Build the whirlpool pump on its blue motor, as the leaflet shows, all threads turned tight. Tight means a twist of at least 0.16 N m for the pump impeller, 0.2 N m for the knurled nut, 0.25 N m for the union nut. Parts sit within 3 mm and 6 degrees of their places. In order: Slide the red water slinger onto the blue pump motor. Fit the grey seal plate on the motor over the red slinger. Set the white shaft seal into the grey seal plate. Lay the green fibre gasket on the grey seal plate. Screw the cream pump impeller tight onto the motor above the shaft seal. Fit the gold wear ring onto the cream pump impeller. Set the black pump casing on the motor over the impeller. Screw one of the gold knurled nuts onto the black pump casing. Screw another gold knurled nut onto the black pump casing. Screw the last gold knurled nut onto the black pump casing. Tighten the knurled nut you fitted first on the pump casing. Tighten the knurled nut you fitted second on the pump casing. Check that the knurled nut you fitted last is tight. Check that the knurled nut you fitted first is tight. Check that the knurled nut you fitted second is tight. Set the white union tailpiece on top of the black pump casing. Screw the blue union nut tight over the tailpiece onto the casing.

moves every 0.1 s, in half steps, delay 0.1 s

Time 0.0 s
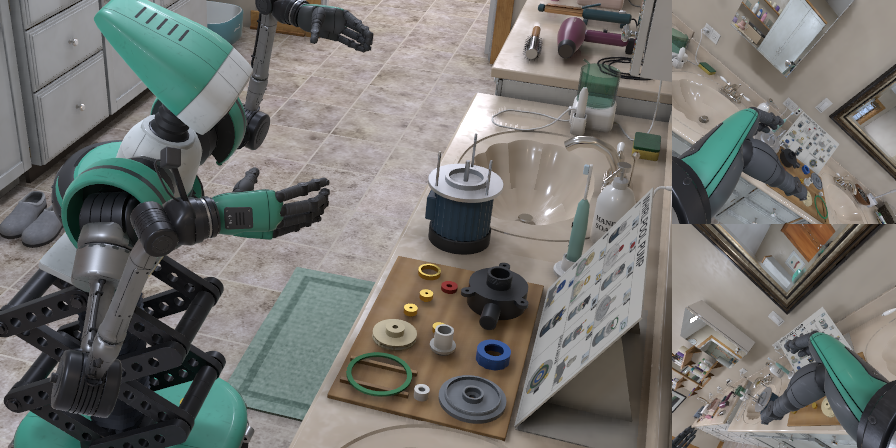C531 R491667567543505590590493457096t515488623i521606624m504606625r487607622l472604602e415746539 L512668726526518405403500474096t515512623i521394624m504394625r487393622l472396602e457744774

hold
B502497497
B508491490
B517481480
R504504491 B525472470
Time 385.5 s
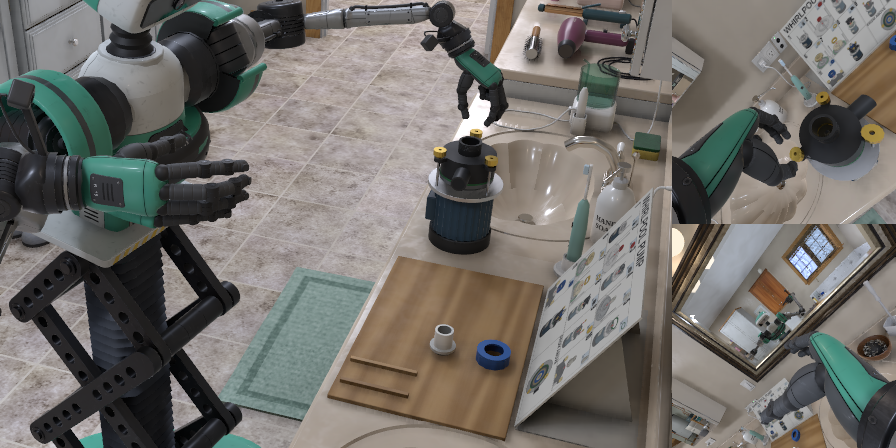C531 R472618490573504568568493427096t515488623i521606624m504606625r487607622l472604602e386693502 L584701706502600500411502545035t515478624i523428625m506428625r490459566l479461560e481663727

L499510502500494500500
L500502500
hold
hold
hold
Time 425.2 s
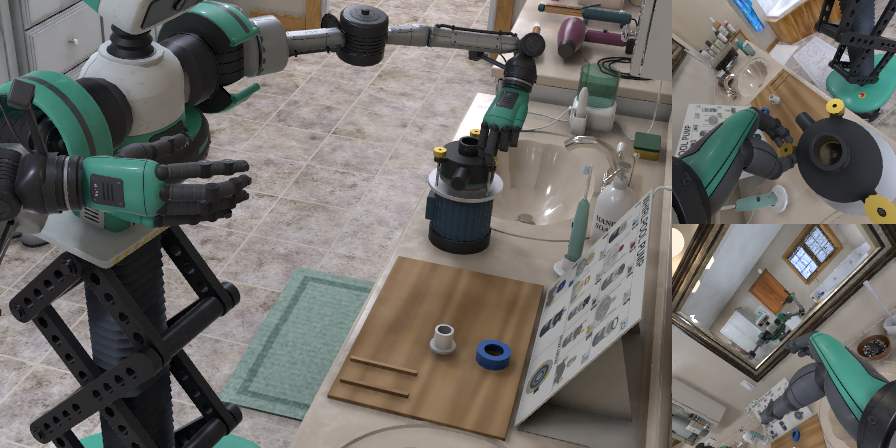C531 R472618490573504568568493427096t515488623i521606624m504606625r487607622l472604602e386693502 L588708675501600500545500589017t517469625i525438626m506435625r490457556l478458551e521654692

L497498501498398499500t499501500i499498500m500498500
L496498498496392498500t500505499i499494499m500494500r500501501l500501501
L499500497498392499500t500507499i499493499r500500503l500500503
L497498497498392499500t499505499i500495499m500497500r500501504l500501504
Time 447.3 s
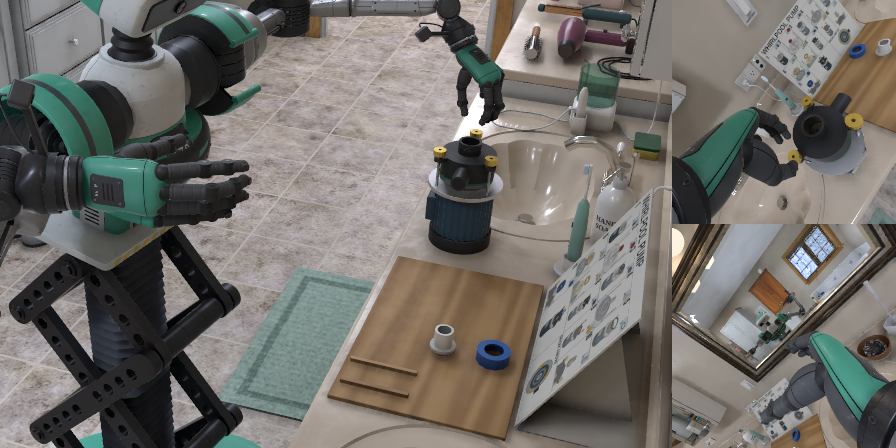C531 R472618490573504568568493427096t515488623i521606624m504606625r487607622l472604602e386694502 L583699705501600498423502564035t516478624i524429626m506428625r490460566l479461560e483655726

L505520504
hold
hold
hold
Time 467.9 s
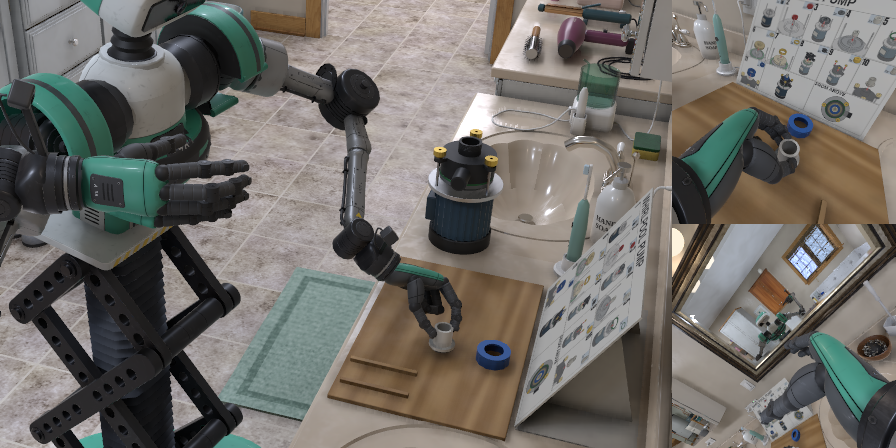C531 R472618490573504568568493427096t515488623i521606624m504606625r487607622l472604602e386694502 L561750590534570437412500453026t516474624i524432625m507433626r490459561l479460556e516686686

L502452501r500500497l500499498
L500468500
L500484500r500499497l500499498
hold
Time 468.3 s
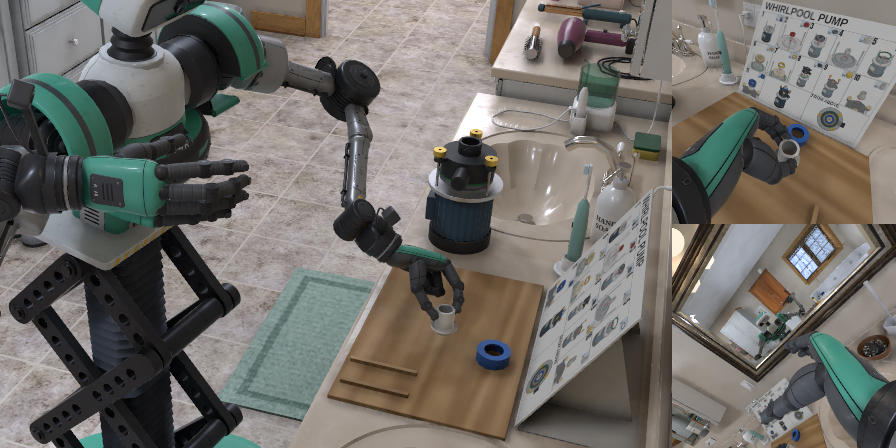C531 R472618490573504568568493427096t515488623i521606624m504606625r487607622l472604602e386694502 L561741591534570437412501453026t515474624i524433625m507434625r490459558l479459553e517682689

hold
Lt502480495r499499499l500499499
L500488504
L501472512499498502500
L506456531501494503500
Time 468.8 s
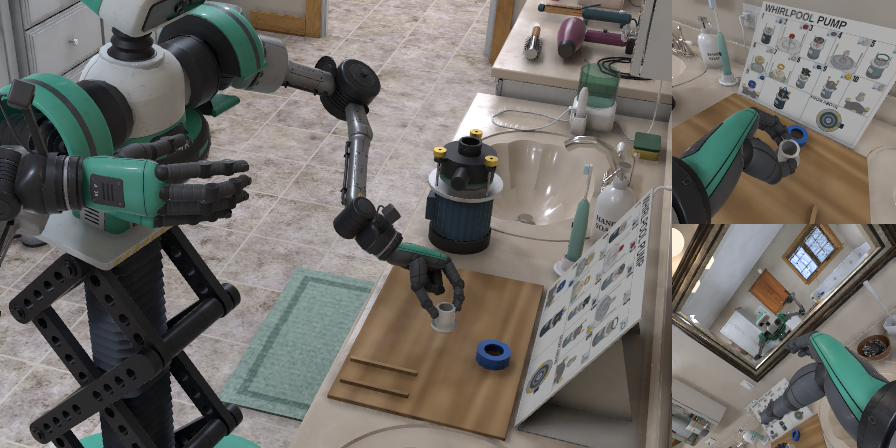C531 R472618490573504568568493427096t515488623i521606624m504606625r487607622l472604602e386694502 L561739591534570437412501453026t515475624i524433625m507434625r490458556l478458551e517681690

L511450559502488501500e491458544
L514446583502484501500
L515446590500484500500t503479494r500499500
L516446592502484501500
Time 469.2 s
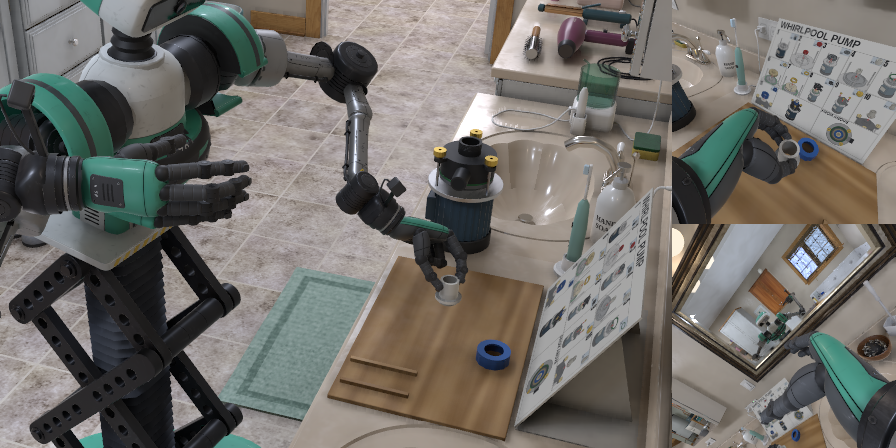C531 R472618489573504568568493427096t515488623i521606624m504606625r487607622l472604602e386694501 L563730601537571440415500447026t515475624i524433625m507434625r490458556l478458551e515675697

L516444592502482501500
L516444592502482501500
L516446592502482501500
L516444592502482501500
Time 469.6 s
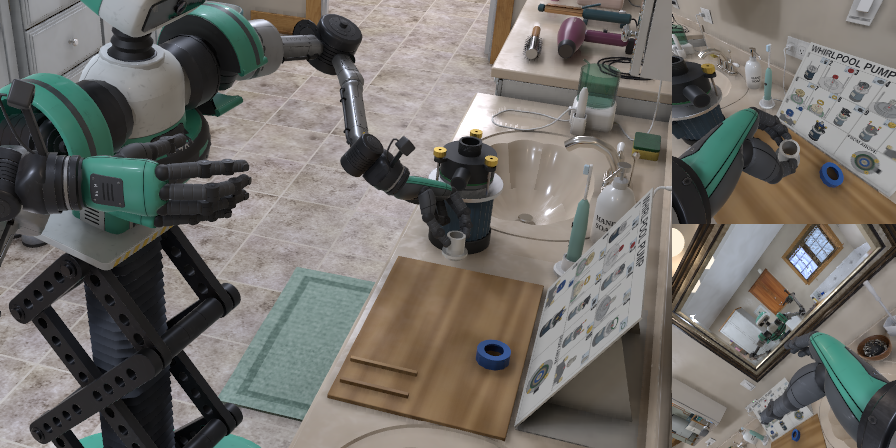C531 R472618490573504568568493427096t515488623i521606624m504606625r487607622l472604602e386694502 L566719621544572446422500437026t516475624i524433625m507434625r490457556l478458551e507665710

L516444592500482500500
L516446592500484500500
L517446590502484501500
L517446590502482501500
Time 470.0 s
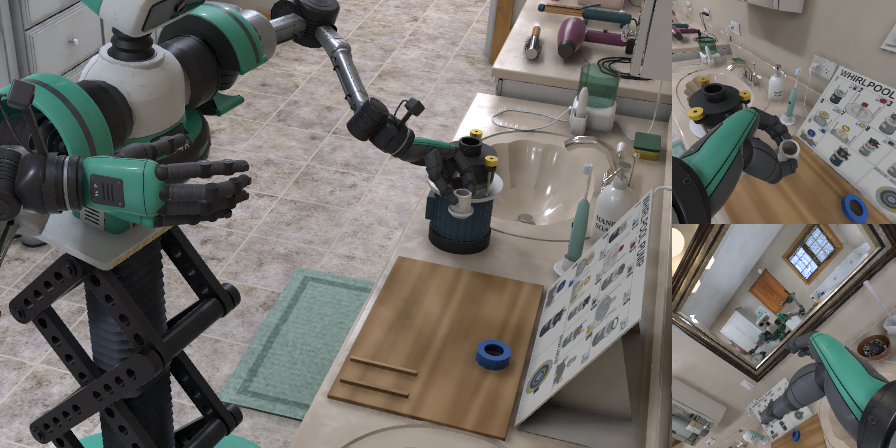C531 R472618490573504568568493427096t515488623i521606624m504606625r487607622l472604602e386694501 L570708640550572452430500428026t516475624i524433625m507434625r490457556l478458551e495655720

L516448592502482501500e440472528
L516454597502482501500
L517462599502482501500
L518474602502482501500
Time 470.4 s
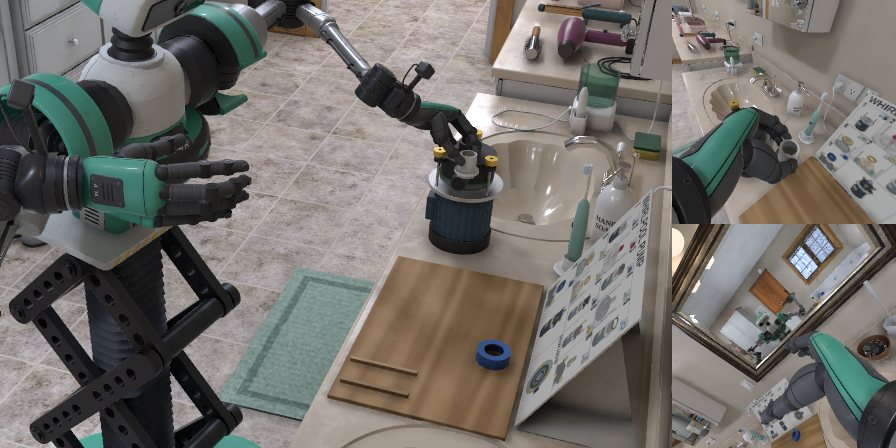C531 R472618490573504568568493427096t515488623i521606624m504606625r487607622l472604602e386694502 L573696662556573460441501419026t516475624i524433625m507434625r490457556l478458551e480648727

L520482605502482501500
L517490599502484501500
L515494585503486499500
L511502564501490498500
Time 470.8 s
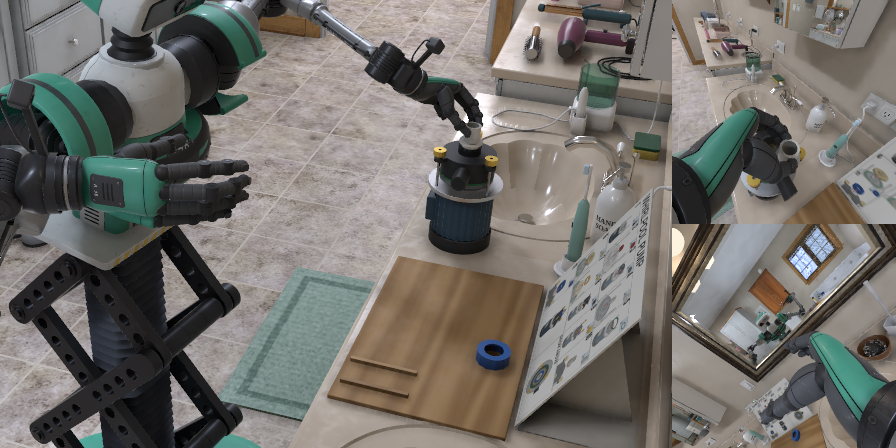C531 R472618490573504568568493427096t515488623i521606624m504606625r487607622l472604602e386694502 L577693680559574467450501414026t516475624i524433625m507434625r490457556l478458551e472645729

L506512540500492500500
L503516519
L501510507
hold
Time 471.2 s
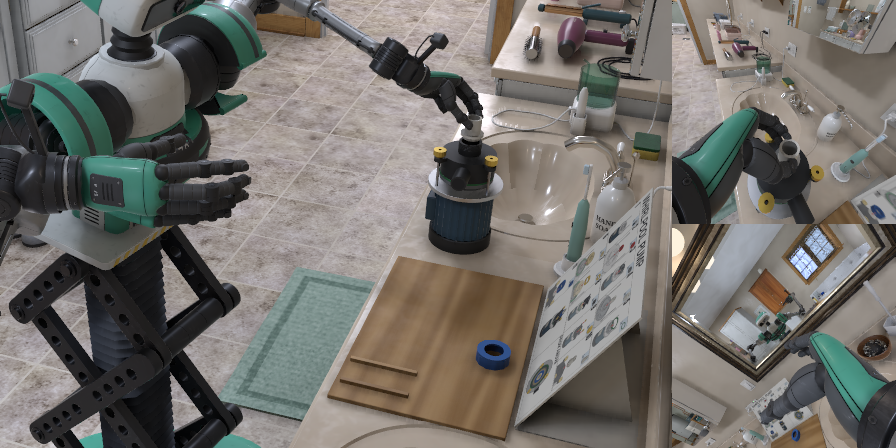C531 R472618490573504568568493427096t515488623i521606624m504606625r487607622l472604602e386694502 L579695690561574470455501411026t516475624i524433625m507434625r490457556l478458551e470643729

hold
hold
L497504501503500499500
L496512500503500497500
L497518501
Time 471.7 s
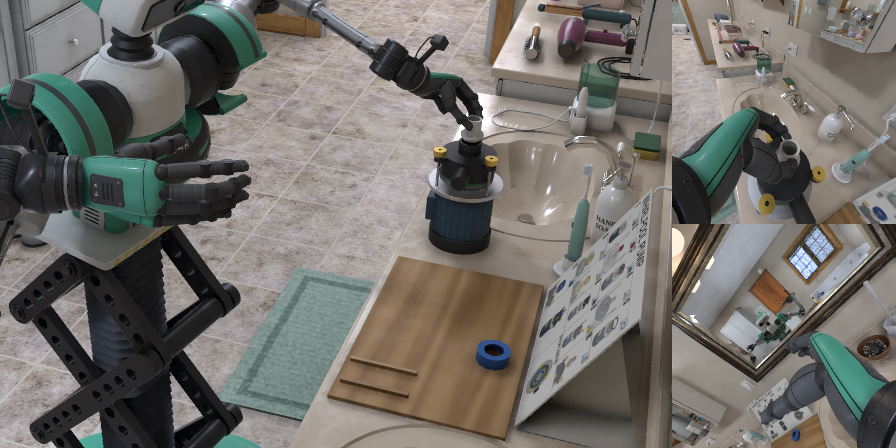C531 R472618490573504568568493427096t515488623i521606624m504606625r487607622l472604602e386694502 L579696690561574471455502411026t516475624i524433625m507434625r490457556l478458551e470643729

L498518499
L500510500
L500504500
hold
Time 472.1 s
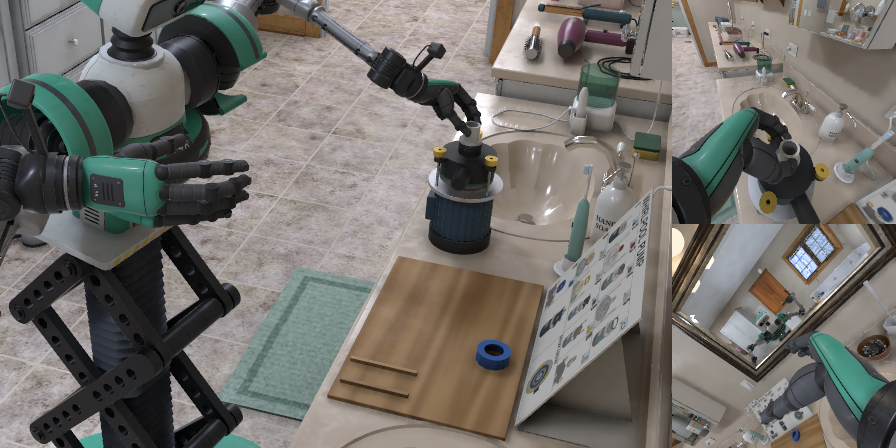C531 R472618490573504568568493427096t515488623i521606624m504606625r487607622l472604602e386694502 L578699690562573471455503411026t516475624i524433625m507434625r490457556l478458551e470644729

hold
Lt500489498i499504499m499506498
Lt499500500i500501500m500501500
Lt500501500i500499500m500499500
Lt500501500i500498500m500498500
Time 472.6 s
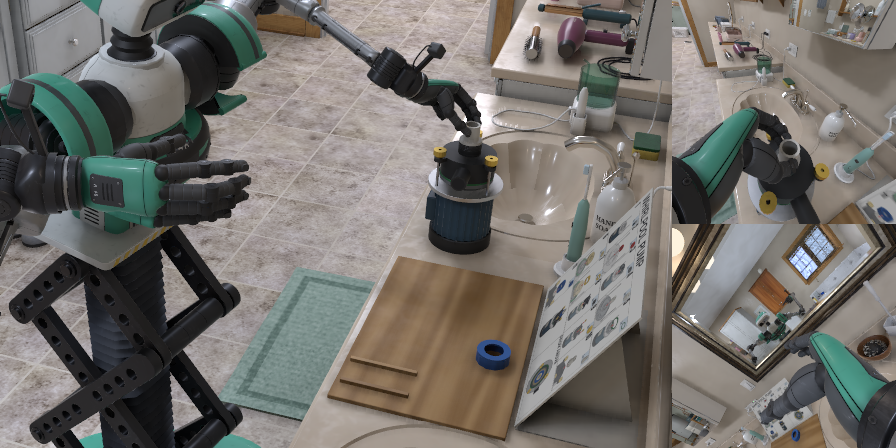C531 R472618490573504568568493427096t515488623i521606624m504606625r487607622l472604602e386694502 L578699690562573471455503411029t517477625i524432625m507433626r490457556l478458551e470644729

Lt500501500i500498500m500498500
Lt500502500i500497500m500497500
Lt499505500i500495500m500493500r500501502l501502502
Lt499504500r500502506l500501503
Lt499502500r500501505l501502506
